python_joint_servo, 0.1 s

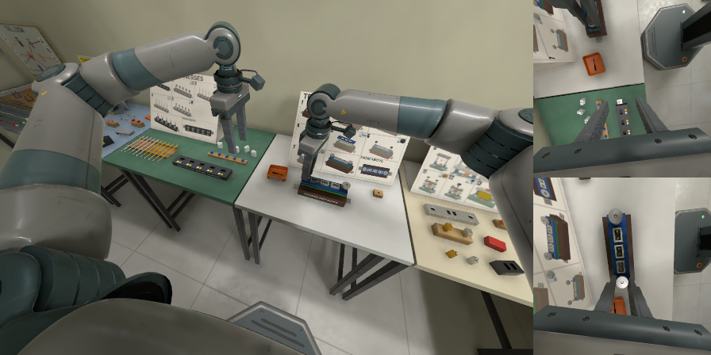R joints 95 9 -94 88 -85 87 3, 602 48 865, 0 0 -100, -97 25 0, 27. L joints 100 51 -82 112 102 -102 -29, 545 281 978, 0 0 -100, -100 1 0, 63. Torso joints 592. Camera 132 30 1318, 64 24 -73, 35 -94 0
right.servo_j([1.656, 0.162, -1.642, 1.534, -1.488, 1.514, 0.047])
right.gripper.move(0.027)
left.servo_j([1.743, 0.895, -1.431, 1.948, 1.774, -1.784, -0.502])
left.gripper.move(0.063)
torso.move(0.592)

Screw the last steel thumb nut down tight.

right.servo_j([1.662, 0.163, -1.650, 1.536, -1.481, 1.508, 0.396])
right.gripper.move(0.013)
